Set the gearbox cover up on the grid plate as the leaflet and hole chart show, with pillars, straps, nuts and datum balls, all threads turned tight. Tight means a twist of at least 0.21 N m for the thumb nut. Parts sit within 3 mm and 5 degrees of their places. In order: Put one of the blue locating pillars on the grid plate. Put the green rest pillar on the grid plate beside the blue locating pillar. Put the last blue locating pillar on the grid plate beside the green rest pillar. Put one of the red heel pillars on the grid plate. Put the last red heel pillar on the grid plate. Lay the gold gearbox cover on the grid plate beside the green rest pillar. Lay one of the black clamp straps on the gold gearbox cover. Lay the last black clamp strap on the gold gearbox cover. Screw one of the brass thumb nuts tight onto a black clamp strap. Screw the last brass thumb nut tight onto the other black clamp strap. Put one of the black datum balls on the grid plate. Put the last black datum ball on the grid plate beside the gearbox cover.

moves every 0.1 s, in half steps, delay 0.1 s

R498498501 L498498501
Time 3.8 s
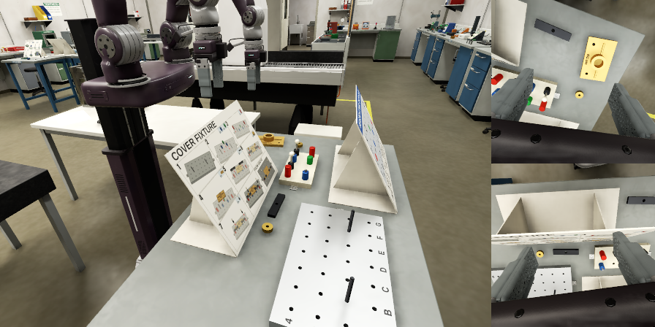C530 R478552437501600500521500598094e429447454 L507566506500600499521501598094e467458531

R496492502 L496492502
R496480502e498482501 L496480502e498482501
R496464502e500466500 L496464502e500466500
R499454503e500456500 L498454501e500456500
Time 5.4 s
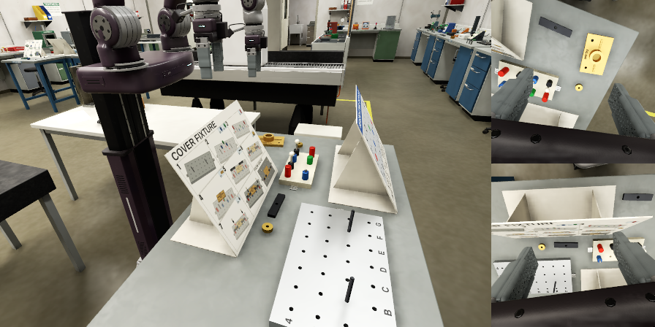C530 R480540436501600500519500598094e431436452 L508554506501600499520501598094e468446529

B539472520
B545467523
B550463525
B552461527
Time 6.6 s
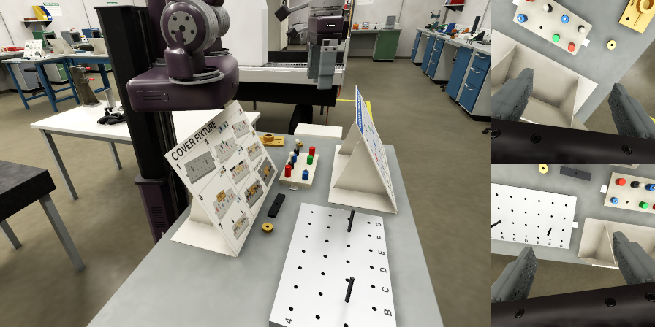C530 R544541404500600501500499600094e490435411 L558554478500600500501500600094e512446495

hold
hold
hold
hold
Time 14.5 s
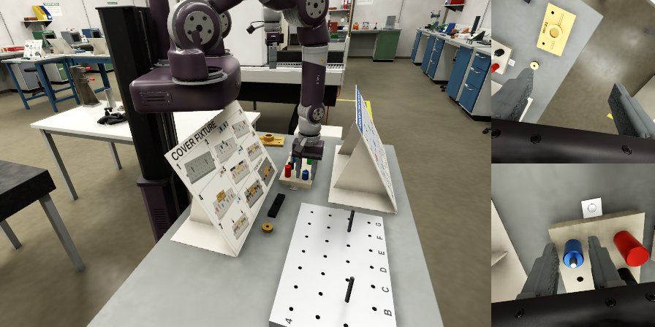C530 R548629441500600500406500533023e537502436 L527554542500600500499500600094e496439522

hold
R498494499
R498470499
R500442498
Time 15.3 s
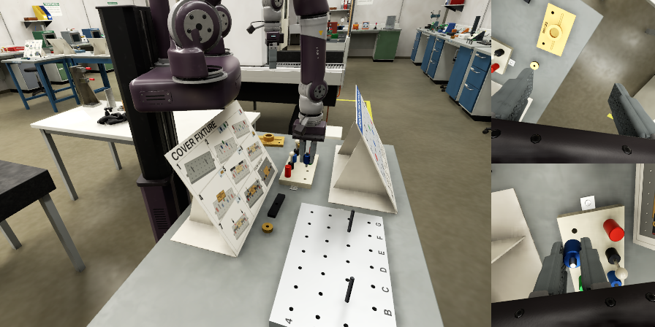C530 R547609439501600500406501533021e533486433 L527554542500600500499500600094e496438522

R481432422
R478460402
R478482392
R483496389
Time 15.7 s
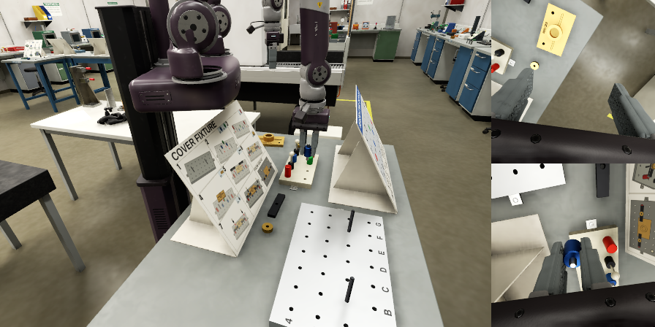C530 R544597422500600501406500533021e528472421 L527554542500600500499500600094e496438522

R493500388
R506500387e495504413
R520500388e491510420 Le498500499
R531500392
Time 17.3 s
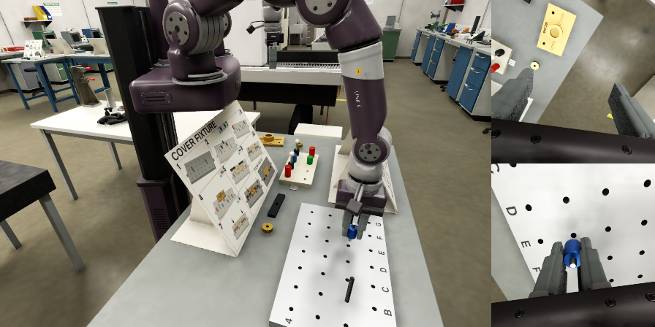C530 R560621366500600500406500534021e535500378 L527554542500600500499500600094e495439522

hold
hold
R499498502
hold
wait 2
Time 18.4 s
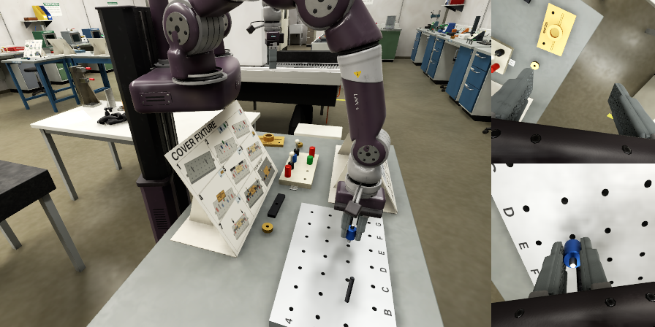C530 R560623366500600500406500534021e535501378 L527554542500600500499500600094e496439522

R498508500
R498510500
R498510500
R498508500
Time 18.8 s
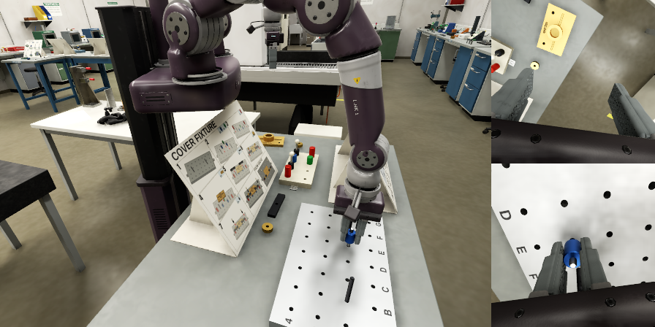C530 R560625365500600500406500534021e535503378 L527554542500600500499500600094e496439522

R498508500
R498508500
R498508500
R498508500
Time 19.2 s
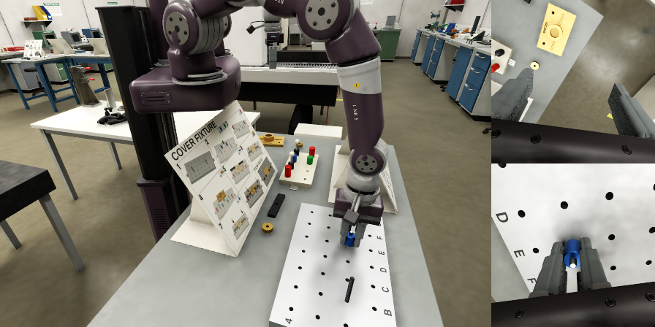C530 R560627365500600500406500534021e535505377 L527554542500600500499500600094e496439522

R498508500
hold
R498500500
hold
hold
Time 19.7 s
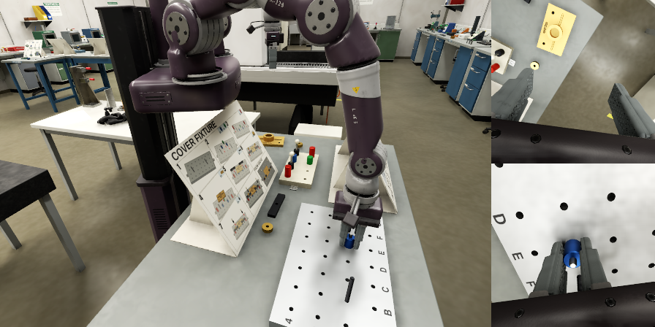C530 R560629365500600500406500534021e536507377 L527554542500600500499500600094e496439522

R498500500500500500521
hold
hold
hold
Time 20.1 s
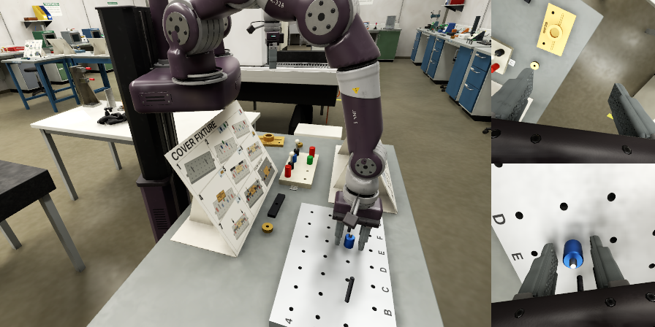C530 R560629365500600500406500534042e536507377 L527554542500600500499500600094e496439522

R498482500
R499456502
R497426505
R494404508
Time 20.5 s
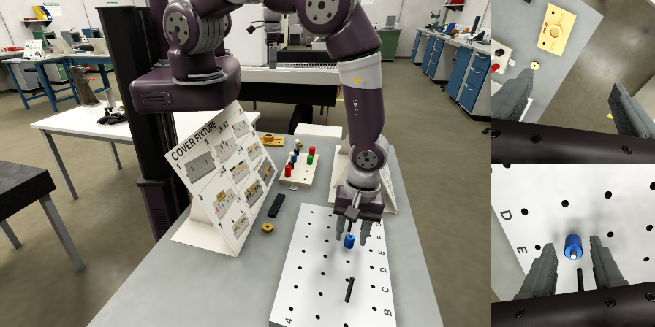C530 R560623365500600500406500534042e535503378 L527554542500600500499500600094e496439522

R488394519
R479396534
R466416556
R455444577
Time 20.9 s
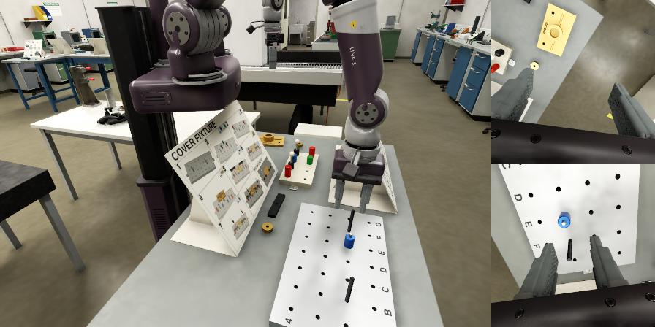C530 R557602371501600500406501534042e531483382 L527554542500600500499500600094e496439522

R446470589
R443490596
R444502600
R449504603
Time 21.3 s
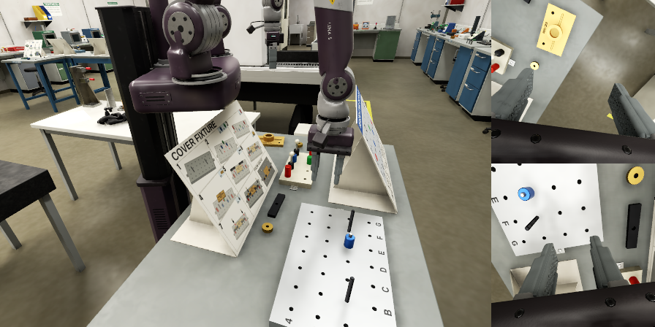C530 R546596390500600500406501534042e527472393 L527554542500600500499500600094e496439522

R458504607
R469504608e486502586 Le500498500
R481504610e478508588 Le500498500
R496504612500498500500e482508589
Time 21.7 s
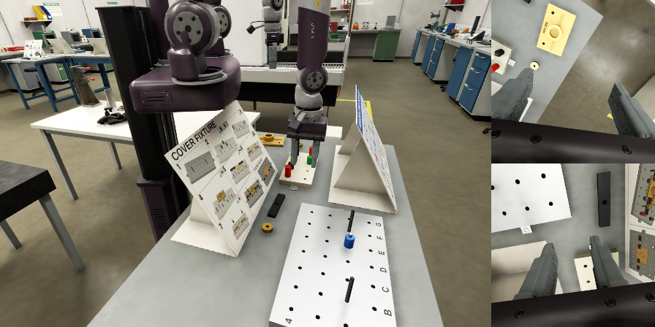C530 R538598412500600500406500534042e526471409 L527554542500600500499500600094e496438522

R513504612
R526504609
R536504606
R544504605
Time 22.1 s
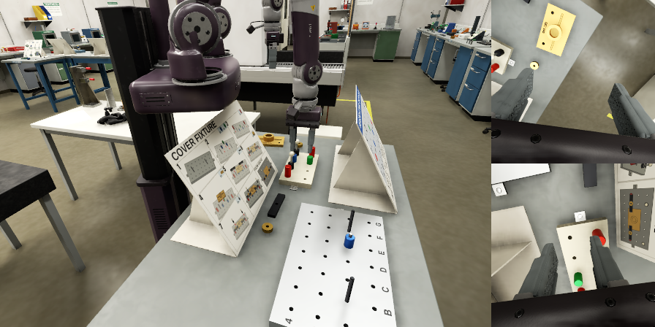C530 R542599436500600499406500533042e524474428 L527554542500600500499500600094e496439522

R547508602
R549516599
R544538588
R536566573
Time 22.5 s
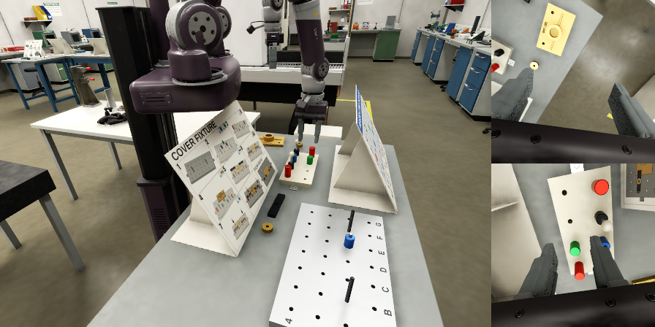C530 R552602457500600499406500533042e526480441 L527554542500600500499500600094e496439522

R525586552
R513598530
R505590511
R500570502
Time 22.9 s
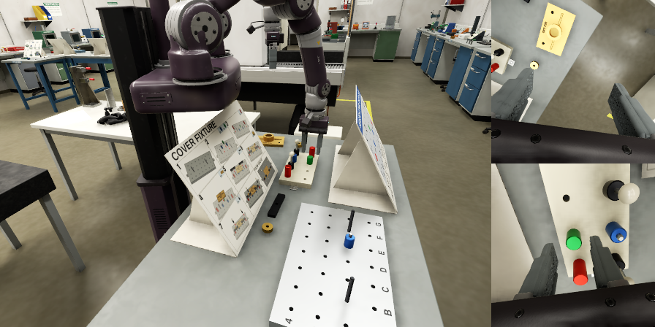C530 R557621467499600499406499533042e531498449 L527554542500600500499500600094e495439522

R498544499
R498520499
hold
hold
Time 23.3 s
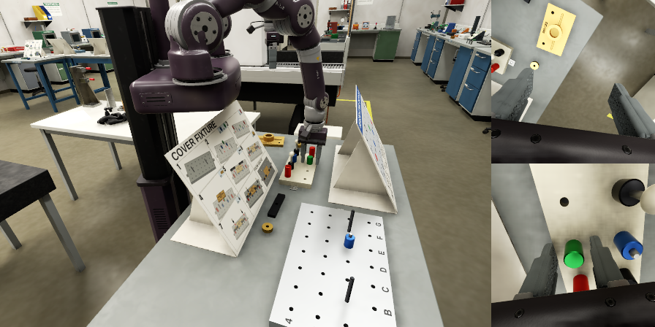C530 R557629467500600500406500533042e532508450 L527554542500600500499500600094e495439522

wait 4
R497498497
hold
hold
hold
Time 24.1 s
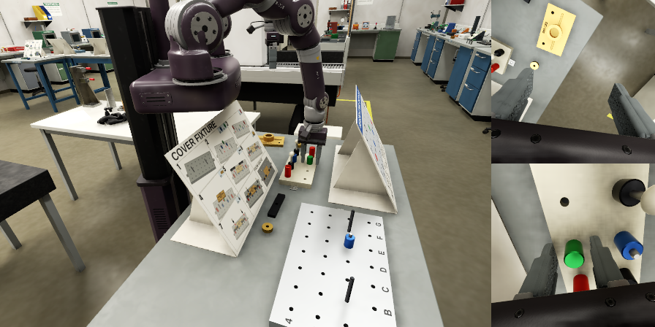C530 R557628467500600500406500533042e532508450 L527554542500600500499500600094e495439522

R498500499500500500460
R498500499500500500460
R498498499500500500460
hold
R498498499500500500469
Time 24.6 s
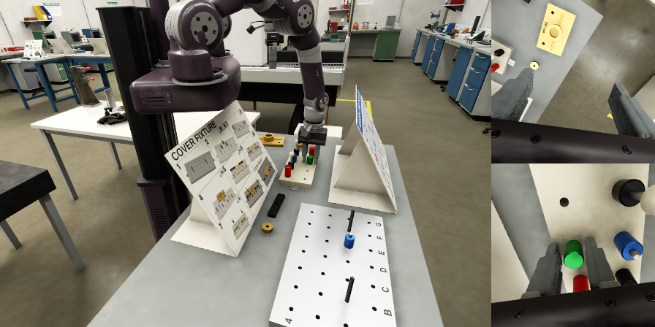C530 R557629467500600500406500533021e532508450 L527554542500600500499500600094e495439522

hold
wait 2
R498484499
R498458499
R496430491
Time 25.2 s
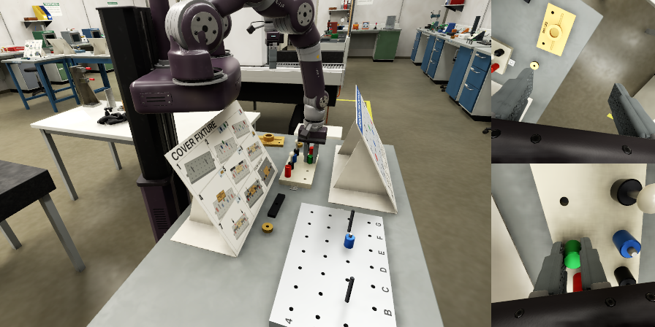C530 R557626467500600500406500533021e532507450 L527554542500600500499500600094e495439522

R491408480
R482408461
R472426437
R463450416
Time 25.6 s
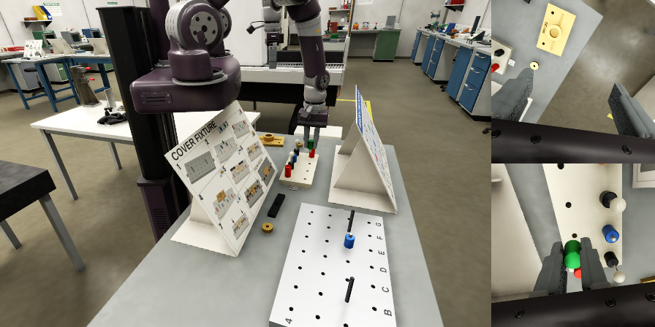C530 R554609461501600501406500533021e529490446 L527554542500600500499500600094e495439522

R458476403
R456494397
R458500395
R460500394
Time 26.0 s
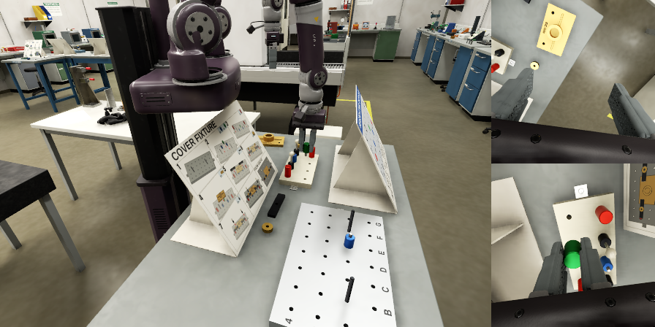C530 R546604441500600501406500533021e528480435 L527554542500600500499500600094e496439522

R464500394
R469502390e490498418 Le500498500
R475502391e475504413 Le500496500
R484500391e474504412 Le500496500
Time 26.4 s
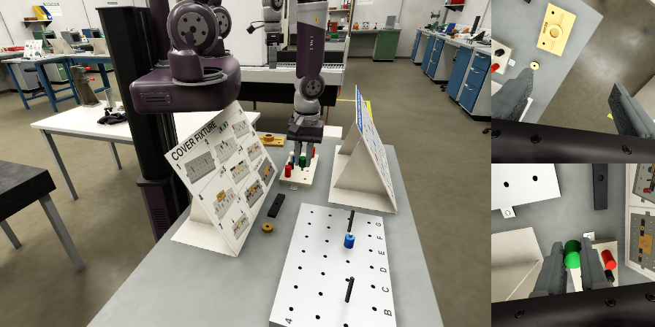C530 R540605418500600500406500533021e528478419 L527554542500600500499500600094e496439522

R490500389500500500500e481504412 Le500498500
R496500390e483506414 Le500498500
R504500390e485506419 Le500498500
R508500389
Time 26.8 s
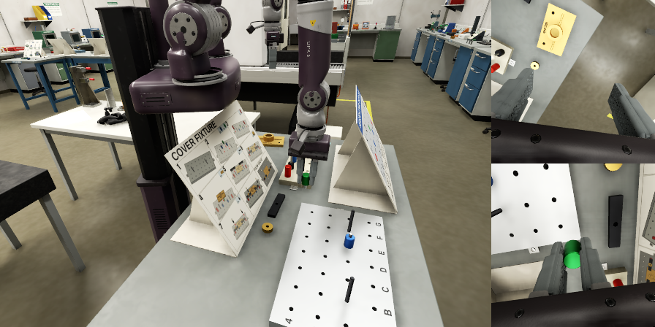C530 R539605395500600501406500533021e524479400 L527554542500600500499500600094e496438522

R511502386
R512506388
R512514390
R511532403
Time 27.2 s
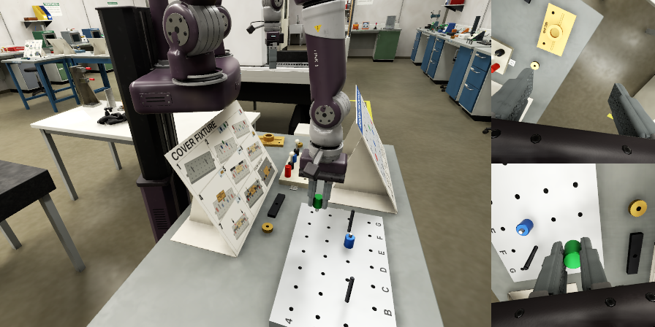C530 R542606372500600501406500533021e522482384 L527554542500600500499500600094e496438522

R510556421
R506566449
R502558475
R500538492
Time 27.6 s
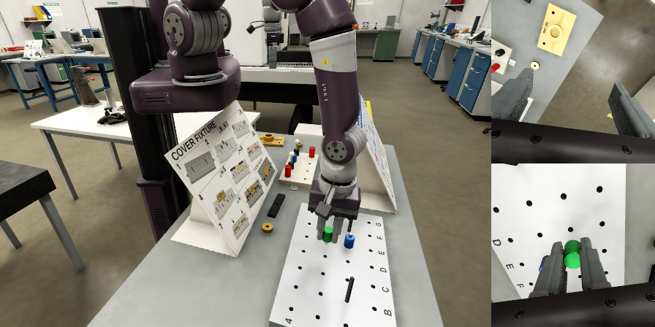C530 R544618358499600501406499533021e523494373 L527554541500600500499500600094e496438522

R498516499
hold
hold
hold
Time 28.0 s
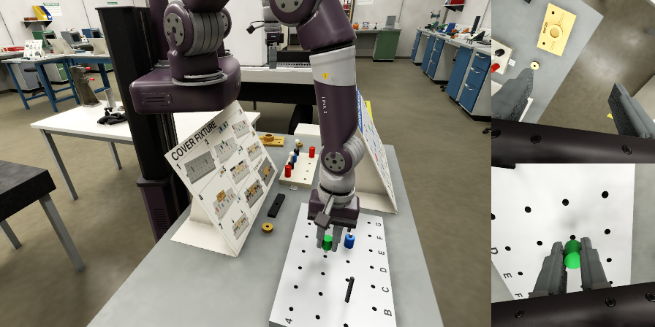C530 R544621357500600500406500533021e524499372 L527554542500600500499500600094e496438522

hold
hold
R499498502
hold
hold
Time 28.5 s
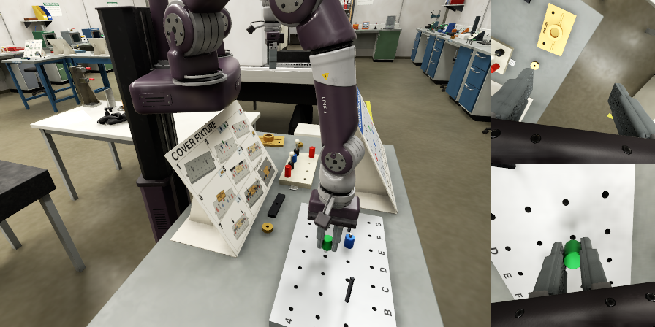C530 R544621357500600500406500533021e524499372 L527554542500600500499500600094e496438522

hold
R498502500
R498506499
R500508498
R500508498
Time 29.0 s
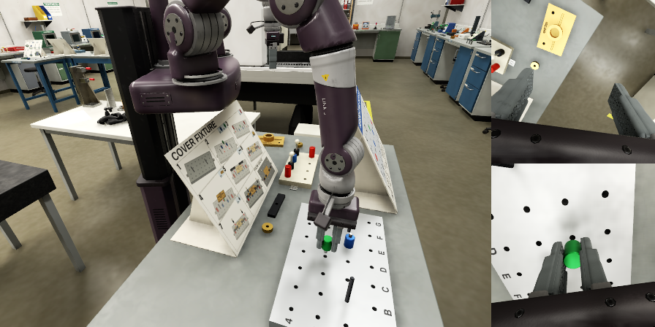C530 R544622357500600500406500533021e524500372 L527554542500600500499500600094e496438522

R498508500
R498508500
R498508500
R498510500
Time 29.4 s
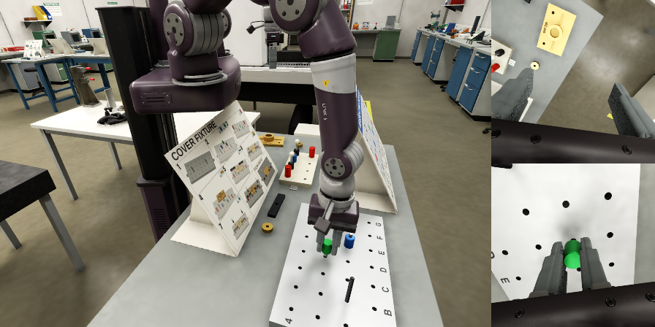C530 R544624357500600500406500533021e524502372 L527554542500600500499500600094e496438522

R498510500
R498508500
R498508500
R498508500
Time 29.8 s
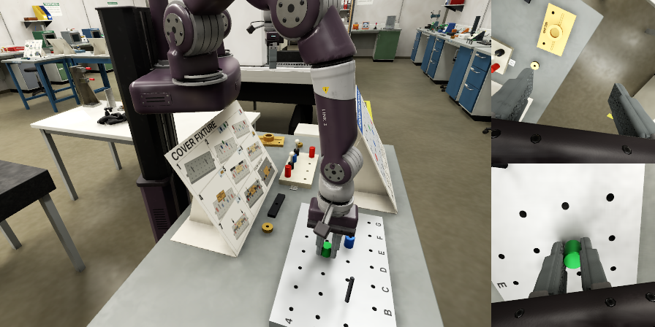C530 R544627357500600500406500533021e524504371 L527554542500600500499500600094e496438522

R498508500
hold
hold
R498500500500500500521
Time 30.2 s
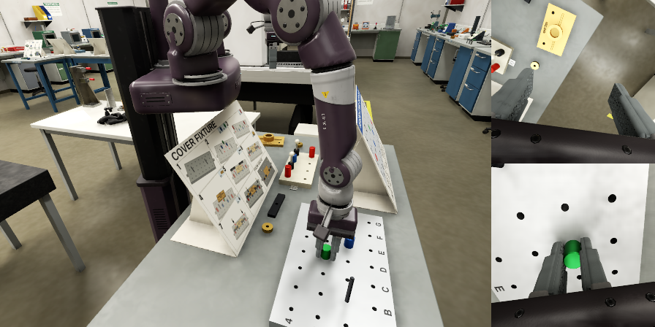C530 R544629357500600500406500533021e525506371 L527554542500600500499500600094e496438522

hold
hold
hold
R498494500
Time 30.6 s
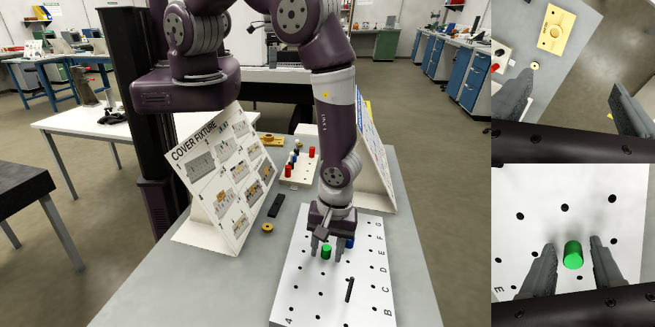C530 R544629357500600500406500533042e525506371 L527554542500600500499500600094e496438522

R499470502
R499444502
R498418509
R497404521
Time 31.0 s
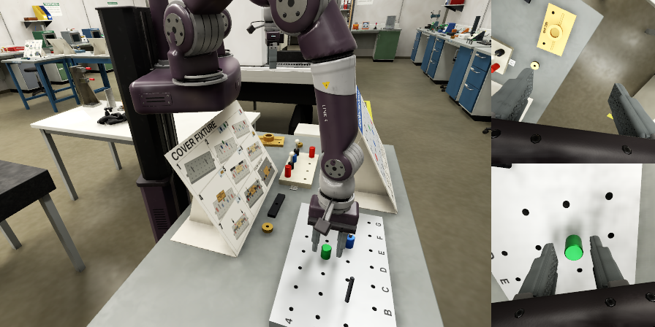C530 R544623357500600500406500533042e524500372 L527554542500600500499500600094e496438522

R497402540500494500500
R496412559502488501500
R496426577502482501500
R497442589500480502500
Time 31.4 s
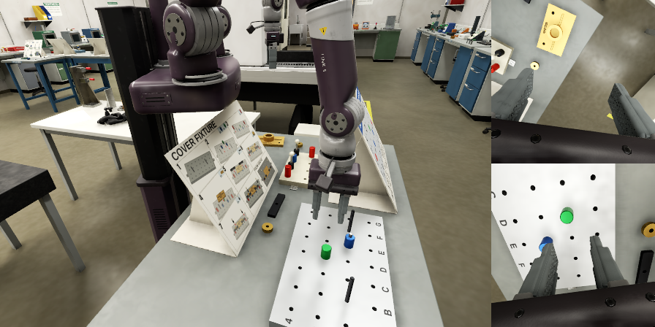C530 R544603365501600499404501529042e521482379 L527554542500600500499500600094e496438522

R497458599500480502500
R497472606502482501500
R495482608502482501500
R495488608502480500500
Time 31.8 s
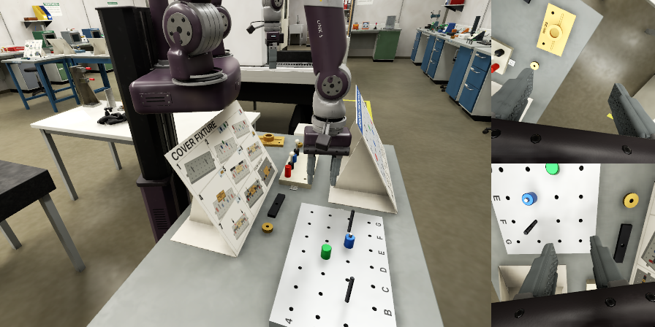C530 R544594385500600499401500516042e520471394 L527554542500600500499500600094e496438522

R495490608504480499500
R495492608504480501500
R498492610502480501500
R498492610502482500500
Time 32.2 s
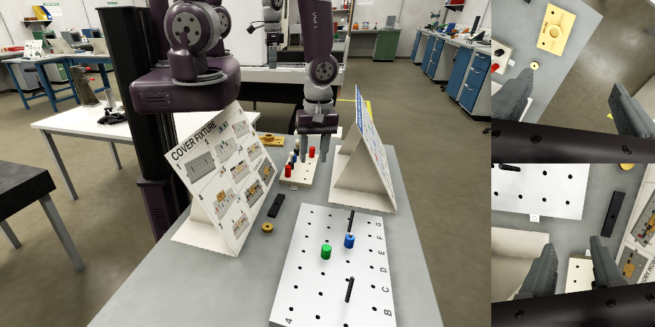C530 R543592408500600499400500501042e521469409 L527554542500600500499500600094e496438522

R495492608502482500500
R495492608502480501500
R495492608502480501500
R497494608504482499500
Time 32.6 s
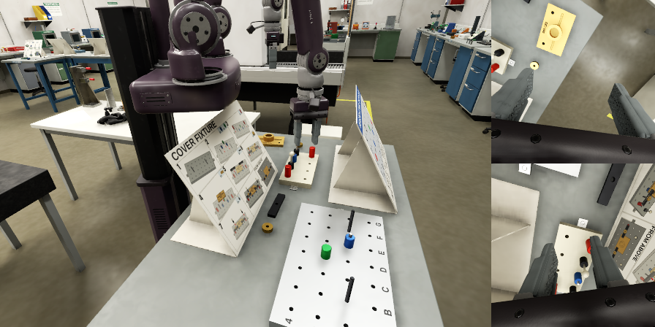C530 R543590431500600499401500487042e519468425 L527554542500600500499500600094e496438522

R498492610504482499500
R497494608502480501500
R497500606502480501500
R497512599502480501500
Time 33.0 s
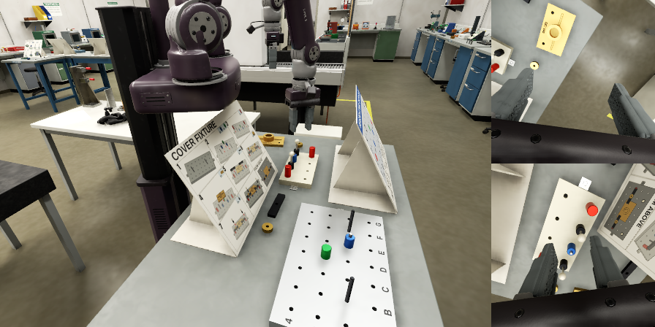C530 R543589454500600499404500474042e517469439 L527554542500600500499500600094e496438522

R500546574504482499500
R498582544504482499500
R497602521502486501500
R497606511502492500500
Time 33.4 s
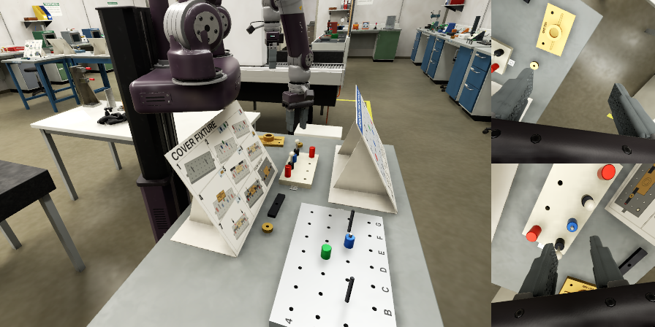C530 R542599470500600499408500461042e519479450 L527554542500600500499500600094e496438522

R497604505
R498596500
R498578499
R497556497
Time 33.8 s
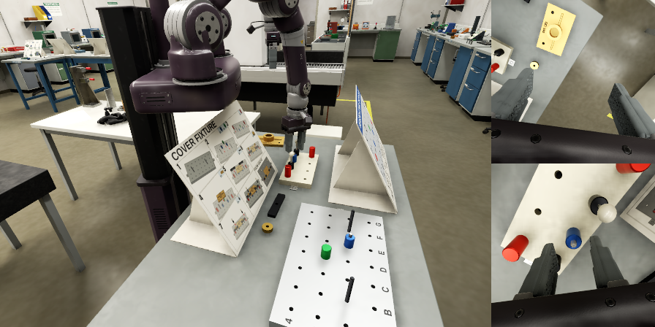C530 R543621472500600499410499457042e523499455 L527554542500600500499500600094e496438522

R498528499
R498508499502500500500
hold
hold
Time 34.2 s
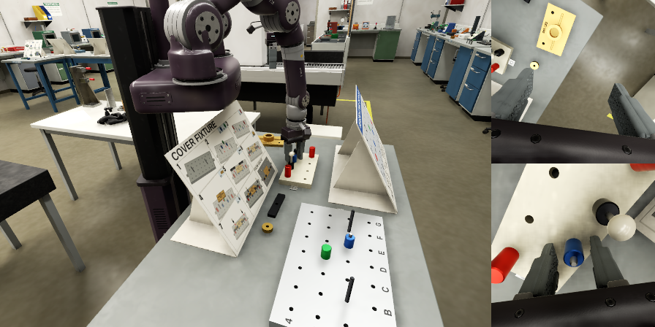C530 R542629472500600500410500457042e524506456 L527554542500600500499500600094e496438522

hold
hold
R499498496
hold
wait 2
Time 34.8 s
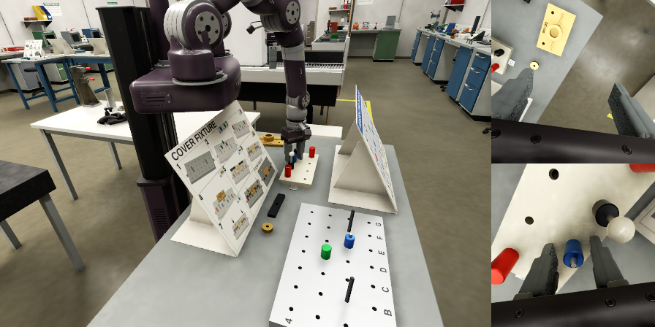C530 R542628472500600500410500457042e524506456 L527554542500600500499500600094e496438522

R498498499500500500460
R498498499500500500460
R498498499500500500475
hold
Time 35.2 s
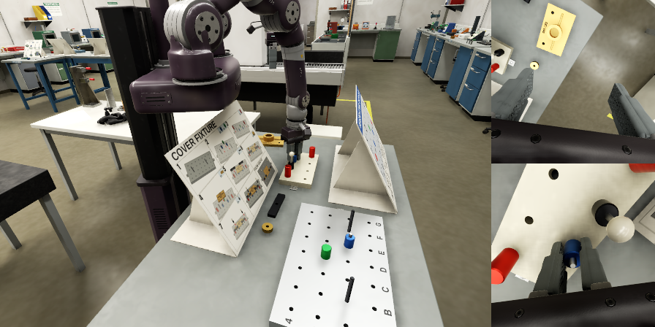C530 R542628472500600500410500457021e524506456 L527554542500600500499500600094e496438522

R498484499
R497458497
R499430496
R499410494500500500500
